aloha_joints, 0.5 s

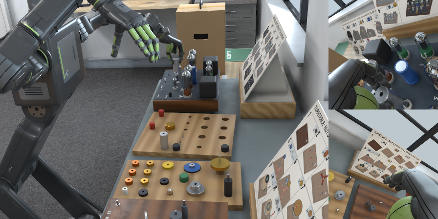R joints 130 65 -85 106 -93 104 -128, 422 -337 453, 0 0 -100, 97 -26 0, 96, tips 15 -12 123, 21 106 124, 4 106 125, -13 107 122, -28 104 102. L joints 112 89 -115 122 53 -77 78, 414 450 173, 1 -1 -100, -77 -64 0, 18, tips 15 -31 124, 24 -65 125, 5 -64 125, -10 -43 56, -22 -42 51. Torso joints 441. Base. Camera 650 -1253 735, -16 89 -42, 99 14 -7
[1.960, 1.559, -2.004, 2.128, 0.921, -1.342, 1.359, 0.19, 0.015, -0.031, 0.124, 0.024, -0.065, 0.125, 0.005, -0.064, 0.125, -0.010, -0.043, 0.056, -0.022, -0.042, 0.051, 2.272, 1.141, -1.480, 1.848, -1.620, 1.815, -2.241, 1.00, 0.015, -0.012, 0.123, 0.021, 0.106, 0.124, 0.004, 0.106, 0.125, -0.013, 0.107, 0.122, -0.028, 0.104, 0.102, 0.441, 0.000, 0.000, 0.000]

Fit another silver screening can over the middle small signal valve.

[1.910, 1.552, -2.031, 2.122, 0.872, -1.289, 1.404, 0.03, 0.019, -0.067, 0.106, 0.021, -0.046, 0.118, 0.005, -0.045, 0.116, -0.011, -0.043, 0.056, -0.021, -0.041, 0.052, 2.272, 1.141, -1.480, 1.848, -1.620, 1.815, -2.241, 1.00, 0.015, -0.012, 0.123, 0.021, 0.106, 0.124, 0.004, 0.106, 0.125, -0.013, 0.107, 0.122, -0.028, 0.104, 0.102, 0.441, 0.000, 0.000, 0.000]
